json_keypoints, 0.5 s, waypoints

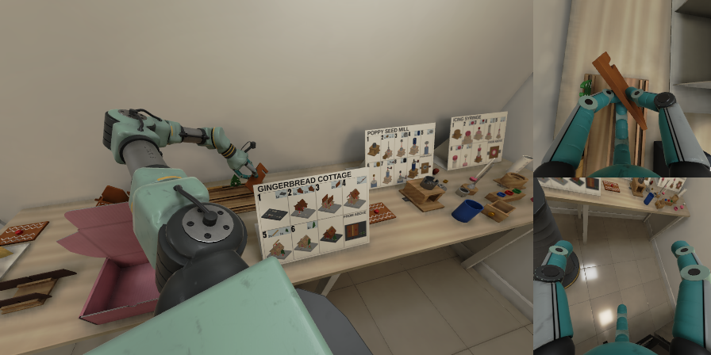R 234 -398 1253, 59 48 -65, 63 -78 0, 142, tips 0 -82 147, 71 41 147, -71 41 147. L 301 654 936, 54 -19 -82, 26 -89 38, 2, tips 0 14 146, 4 -5 145, -6 -5 144. Base. Head 62 40. Camera 61 76 1447, 36 68 -64, 88 -47 0
{"right": {"points": [163.8, -455.5, 1331.3, 183.2, -335.2, 1253.0, 285.6, -460.9, 1253.1], "thumb": [0.0, -81.8, 146.7], "index": [70.7, 40.8, 146.7], "middle": [-70.7, 40.8, 146.7]}, "left": {"points": [236.3, 677.2, 1034.7, 303.9, 644.0, 940.5, 298.1, 663.9, 932.1], "thumb": [0.0, 13.5, 146.0], "index": [4.3, -4.6, 145.4], "middle": [-6.3, -4.6, 144.0]}, "base": [0.0, 0.0, 0.000], "head": [1.083, 0.700]}

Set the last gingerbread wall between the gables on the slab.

{"right": {"points": [163.6, -455.6, 1331.2, 183.0, -335.3, 1253.0, 285.4, -461.0, 1253.0]}, "left": {"points": [225.7, 668.5, 1040.5, 327.0, 645.5, 977.9, 310.7, 666.2, 954.0], "thumb": [0.0, -7.4, 133.6], "index": [-17.8, 11.4, 126.3], "middle": [15.4, 9.3, 126.3]}, "base": [0.1, 0.0, 0.000]}
